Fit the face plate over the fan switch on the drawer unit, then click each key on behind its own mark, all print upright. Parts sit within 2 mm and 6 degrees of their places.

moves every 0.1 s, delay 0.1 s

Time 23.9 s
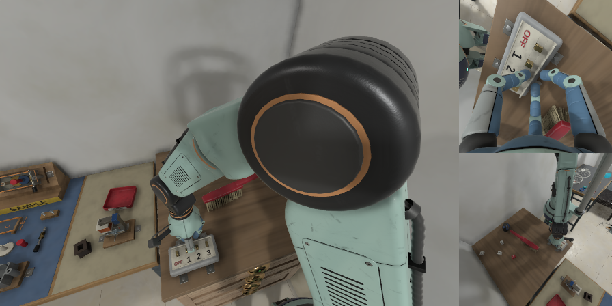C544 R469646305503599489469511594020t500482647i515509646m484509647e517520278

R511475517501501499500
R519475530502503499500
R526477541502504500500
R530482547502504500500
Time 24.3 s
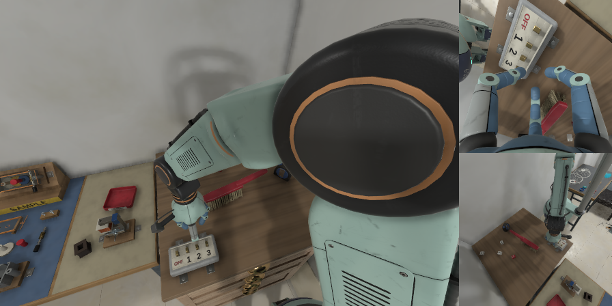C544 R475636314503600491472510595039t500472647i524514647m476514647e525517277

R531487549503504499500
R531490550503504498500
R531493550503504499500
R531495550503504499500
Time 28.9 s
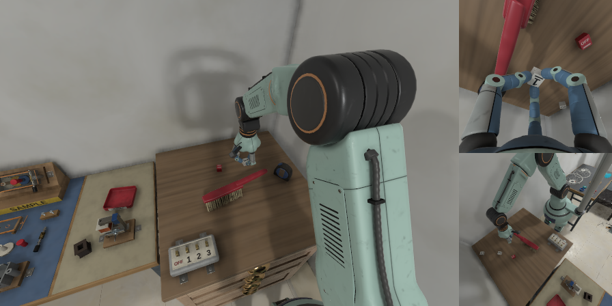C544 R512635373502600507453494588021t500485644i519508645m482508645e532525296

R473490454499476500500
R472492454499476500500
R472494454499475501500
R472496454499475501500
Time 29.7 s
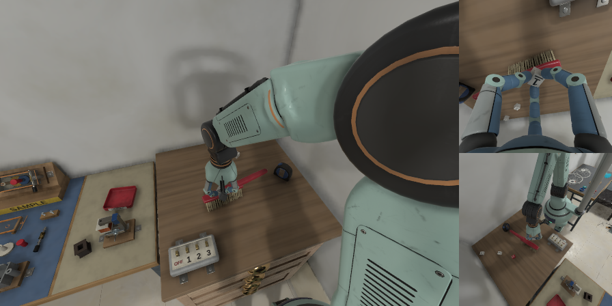C544 R488630333495600507406493533021t500485644i519508645m482508645e533514273

R471505453499475501500
R471506453499475501500i484496493m516496493
R472510455499476501500
R473514457499477501500t500506498
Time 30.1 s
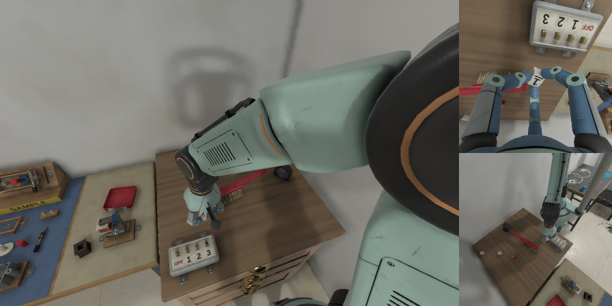C544 R476632313493600504400493496021t500485644i519509645m482508645e532513268

R478518465499481501500
R483519474499486501500
R491515486499492501500
R497510495
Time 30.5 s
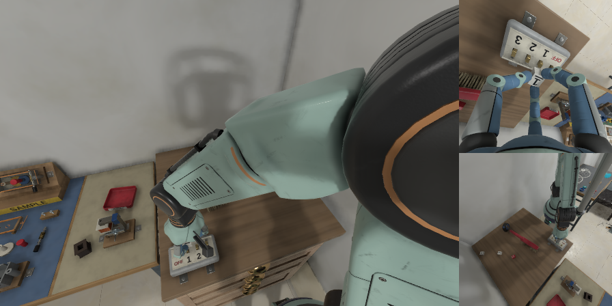C544 R467639299491600502405492471021t500485644i519509645m482508645e526514269

R499505499
Rm517495492
hold
hold
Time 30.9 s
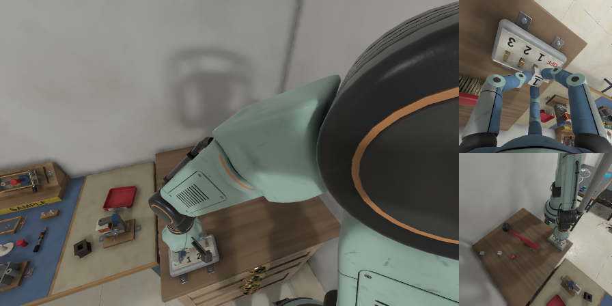C544 R467641298491600501405491470021t500485644i519509645m482508645e525515270

hold
R500504501500499499500
R500507501501498498500m517496492
R500509500
R500509500i483496492
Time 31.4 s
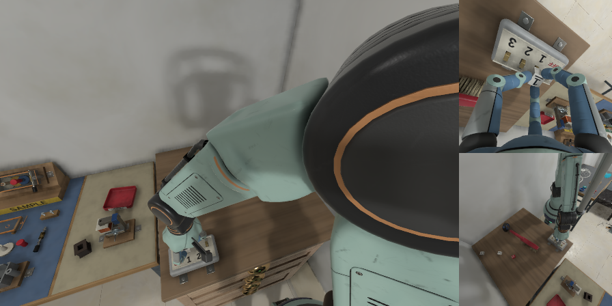C544 R467644298492600502405493468021t500485644i519509645m482509645e523516271

R500509500
R500507500
R500504500
hold
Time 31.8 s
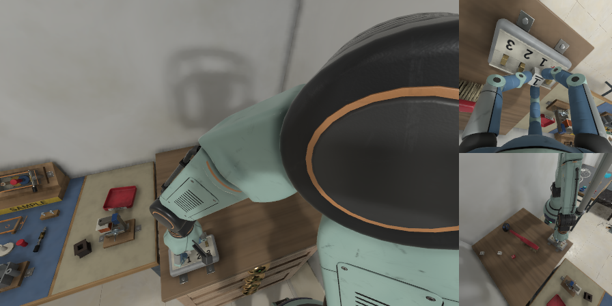C544 R467647298492600502405493468021t500485644i519509645m482509645e521517272

hold
R500501500t500508496i479494490m520493490
R500503499500501500500t500516491i470488481m530487481
R500504499t500519488i467486477m533486477
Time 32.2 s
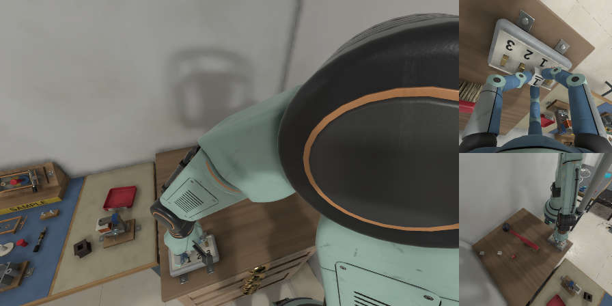C544 R467647298492600502405493469020t500486644i518509645m482508645e521517272

R500505500i467486477
R500508500m534486476
R499509499t500517490
R499508499t500518489i469484479m531484478
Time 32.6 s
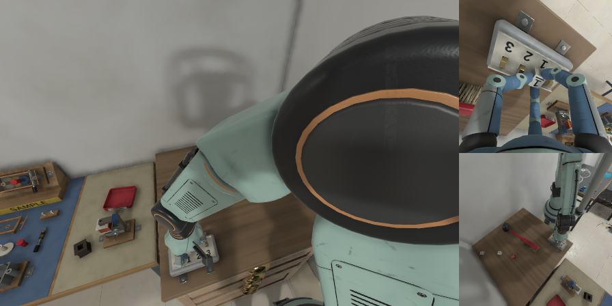C544 R467648298492600502405493469019t500487643i518509644m483508645e520517273

hold
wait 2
R500503500
R500498500
R499498499
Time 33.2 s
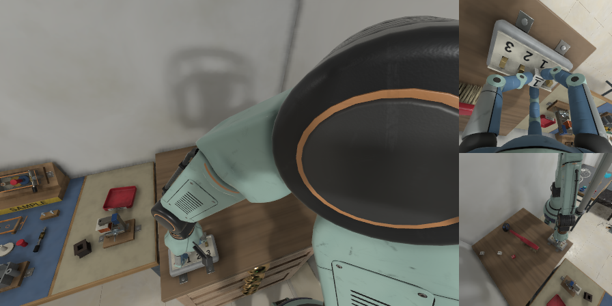C544 R467648298492600502405493469019t500487643i518508644m483507645e521517272

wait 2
Rt500510495i483492491m517492491
R500500500t500500499i499500500m501500500
Rt500498500i502501500m498501500
Rt500497500i503502500m497502500
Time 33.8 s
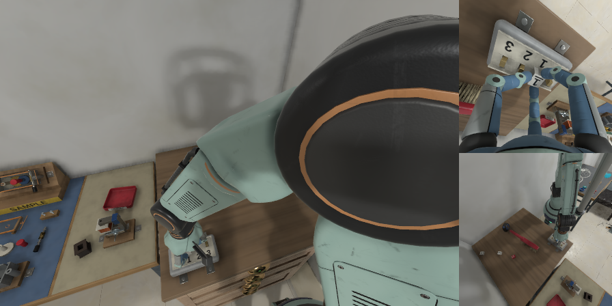C544 R467647298492600502405493469023t500484644i520509645m480508645e521517272

Rt500497500
R500500500
R500496500t500497501m499501500
R500492500t500495502i501502501m499503501
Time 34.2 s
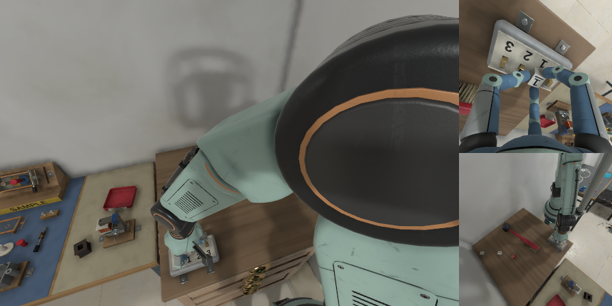C544 R467647298492600502405493469028t500481644i522510645m479509645e521517272

R500487500t500494502i501503501m498503501
R500484501499501500500t500501502i497501501m503501501
R504481509499505500500t500502501
R508478521498511500500t500504501i497499501
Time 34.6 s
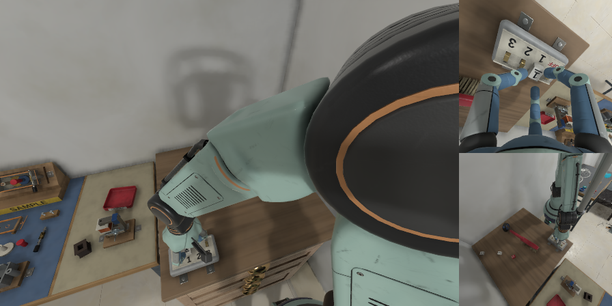C544 R468640300492600501404493472030t500479646i520512646m480511646e526515270

R514480534497519500500t500503500i497498500m504498500
R519485544496525501500t500503499i496498499m504498499
R520490548496528501500t500511495i486492493m514492493
R520492550496528501500t500504498i496498498m504498498
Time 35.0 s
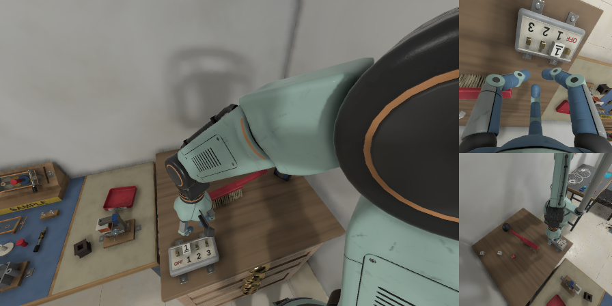C544 R475633317491600498401491506016t500484645i514508645m486508645e530515272

R520494550496528502500t500507497i491495496m509495496
R521496549497528503500t500494503i506503504m494503504
R521497549498529503500
R521498549498528503500
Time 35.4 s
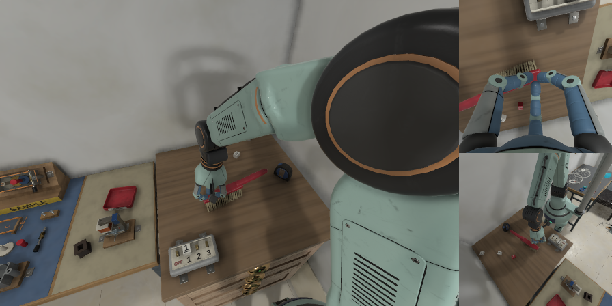C544 R483631339486599498413489548016t500484646i513508645m487507645e530517281

R521499550498528503500m497502501
R521499550498528503500
R520500549499528504500
R520501549500529504500
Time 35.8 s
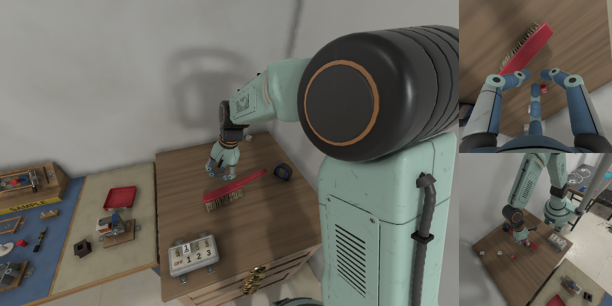C544 R492630360480598501441487580021t500482647i516509647m484509646e531522291

R521501549500529504500
R521502549501528504500
R521503549501528504500
R520503548502528505500
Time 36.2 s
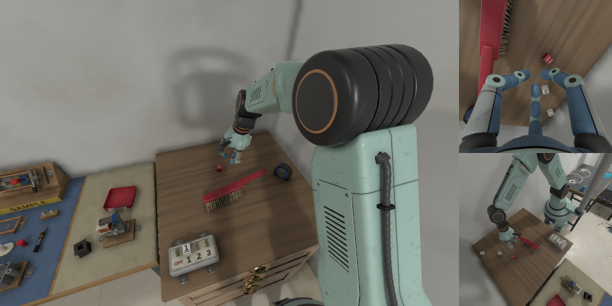C544 R501631382477597510481486597021t500482647i516509647m484509646e533528302

R520504548502528505500
R520504548502528504500
R519506549503529504500
R519507548504528503500
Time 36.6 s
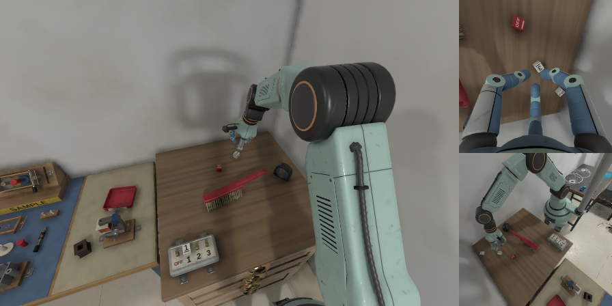C544 R510633404477595522524483596021t500482647i516509647m484509646e536536312

R519508547504528503500
R519509548504528503500
R519512548504528502500
R517515546505527502500
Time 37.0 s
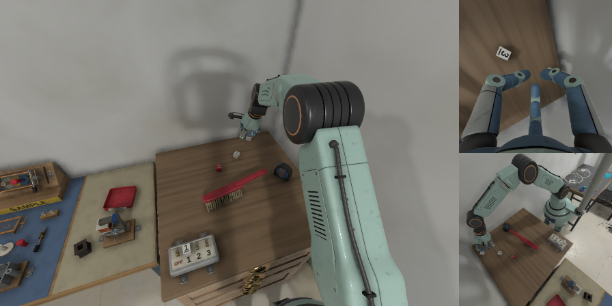C544 R519637425486593534562481576021t500482647i516509647m484509646e537548322

R514517538505522501500
R510517527504516501500
R505514516502509500500
R502511507501504500500
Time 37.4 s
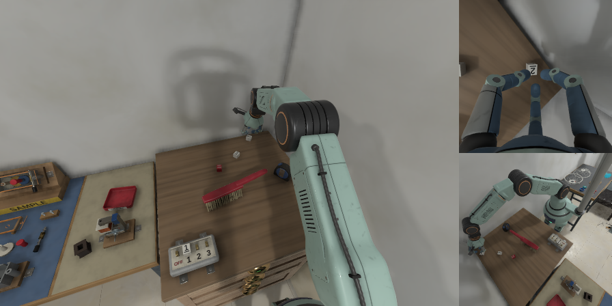C544 R524644438494591541579480557021t500482647i516509647m484509646e537560330

hold
R500501500
hold
hold
hold
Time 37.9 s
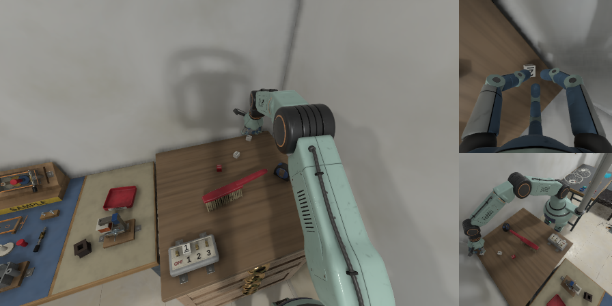C544 R524646438494591541580479556021t500482647i516509647m484509646e537561330

R500504502t500505500i496498500m504498500
R500508504501500499500
R500511504t500505500i495497500m504498500
R499510504t500505500i495497500m504497500
R499510504t500505500i495497500m504497500
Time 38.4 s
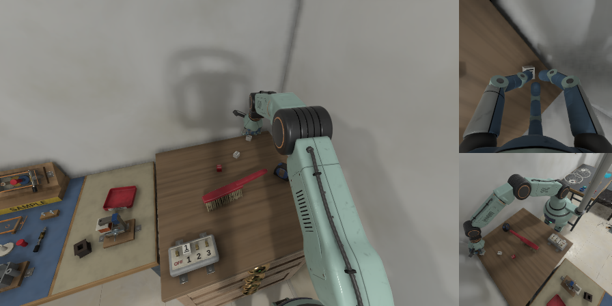C544 R524649440495591542580478556011t500487647i512507647m488507647e536564332

R500509504t500505500i495497500m504497500
R500506503t500505500i495497500m505497500
R500502501t500505500i495497500m505498500
Rt500502500i498499499m503498500
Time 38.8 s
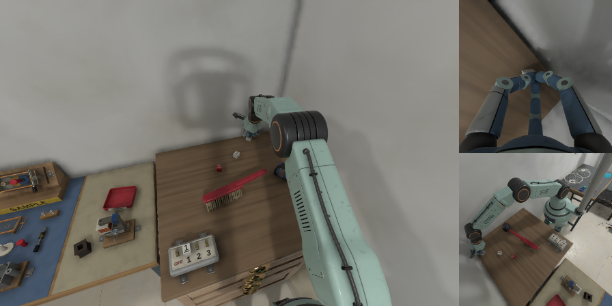C544 R524652441495591542580478556001t500492647i507504648m492504647e536567333

Rt500505498i493496496m506496497
Rt500506497i492495496m507496496
R500501500
R500502500
R500503500
R500505500
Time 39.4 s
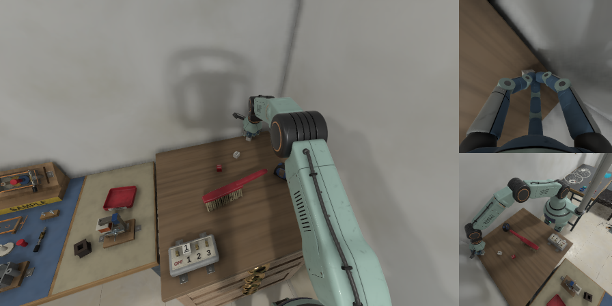C544 R524652441495590543580478556000t500494647i506504648m493504647e536567333

R500500500t500515492i481488487m518489488
Rt500524484i470482473m529483475
Rt500529479i465479466m534480468
Rt500527480i466480467m532481469
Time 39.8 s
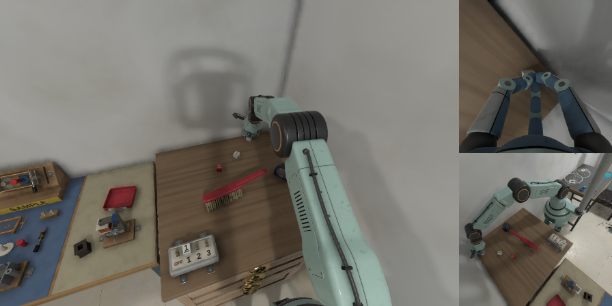C544 R524653441495590542580478556000t500495646i505504647m495503647e536567333

Rt500528479i466479466m533481468
Rt500528480
R500501500t500525482i469481470m530482472
R500502500499500501500t500519487i475485479m524486480
R500503498t500512492i482490487m516491488
R501502495
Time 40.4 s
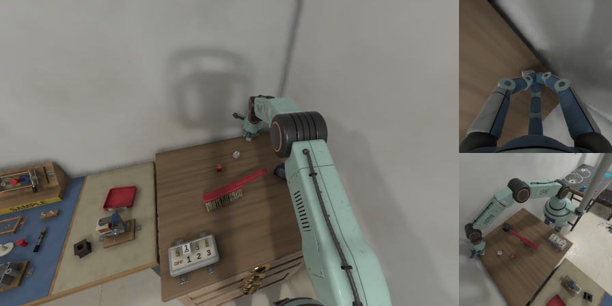C544 R524653441494591542580479556000t500495646i505504648m494504647e536567333

R501502489t500521485i472483475m527484477
R501502483500500500500t500527480i466480466m533481469
R500502477
R500502472
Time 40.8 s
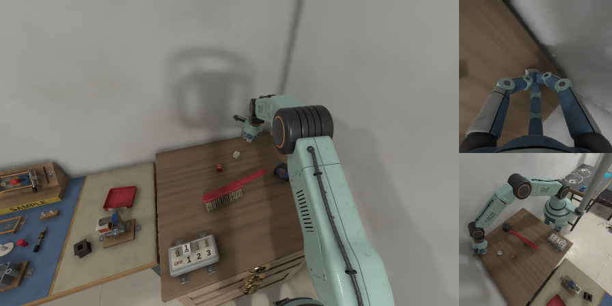C544 R524653434494590542580479556000t500495645i505504647m495504646e536559329

R500501473t500527481i466479467m532480469
R500501478
R500501484
R500500490
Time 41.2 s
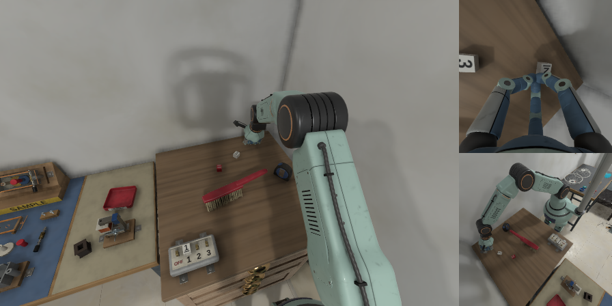C544 R524653424494591542580479556000t500495646i505504647m495504646e536551324

R500500496
hold
R500500500
Rt500524483i469481471m530483473
Rt500518488i475485479m524487481
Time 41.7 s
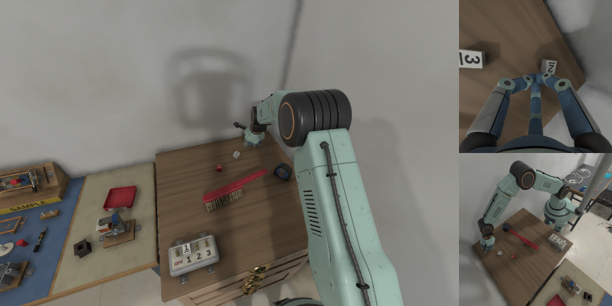C544 R524653423494591542580479556000t500495646i505504647m495504646e536550323

R500498500t500514489i479488482m520489484
R500495500t500499496i495497493m504498494
R500491500t500481500i514508499m486508500
R500488500t500479501i521512501m480512502
